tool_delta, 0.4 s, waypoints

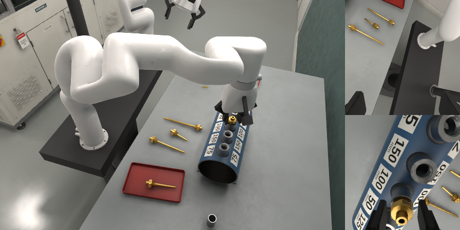R 206 607 554, 0 100 0, -99 0 -11, 40. L 24 447 914, -37 80 -47, -91 -41 3, 89. Camera 818, 0 73 68, 100 0 0

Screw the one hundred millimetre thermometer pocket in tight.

R500500500500500388500 L500500500
